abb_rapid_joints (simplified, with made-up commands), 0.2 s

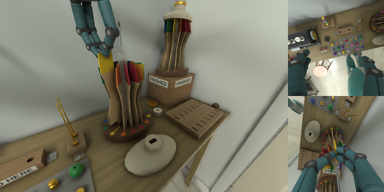R joints 107 39 -72 97 -89 94 -141, 468 -20 1047, 19 -5 -98, 74 67 10, 0, tips 0 -8 145, 12 7 146, -12 7 146. L joints 93 97 -54 121 -64 102 -39, 340 322 1127, 1 0 -100, 0 -100 0, 126, tips 0 75 145, 12 -74 147, -12 -74 147. Torso joints 473. Base. Head -19 27. Camera 195 -30 1054, 84 -29 -45, -32 -95 0
T_ROB_R: MoveAbsJ [107.4,39.1,-72.5,96.6,-89.0,93.8,-141.4], v10, fine, tool0;
T_ROB_R: g_MoveTo 0.0;
T_ROB_R: Set_thumb [0.0,-7.9,144.6];
T_ROB_R: Set_index [11.5,7.4,146.0];
T_ROB_R: Set_middle [-11.5,6.9,146.1];
T_ROB_L: MoveAbsJ [93.5,97.3,-54.0,121.0,-63.6,102.0,-39.1], v10, fine, tool0;
T_ROB_L: g_MoveTo 126.1;
T_ROB_L: Set_thumb [0.0,75.1,145.4];
T_ROB_L: Set_index [11.5,-74.1,146.5];
T_ROB_L: Set_middle [-11.5,-74.1,146.5];
Set_torso [473.1];
Set_base [0.0,0.0,0.0];
Set_head [-18.9,27.0];

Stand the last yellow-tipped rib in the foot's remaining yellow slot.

T_ROB_R: MoveAbsJ [106.1,40.2,-73.0,97.2,-90.6,92.5,-144.7], v80, fine, tool0;
T_ROB_R: Set_thumb [0.0,11.4,133.3];
T_ROB_R: Set_index [11.5,-7.8,139.3];
T_ROB_R: Set_middle [-11.5,-8.8,138.4];
T_ROB_L: MoveAbsJ [93.4,97.4,-54.1,120.9,-63.6,102.0,-39.1], v10, fine, tool0;
Set_base [-0.1,-0.1,0.0];
Set_head [-18.8,26.9];
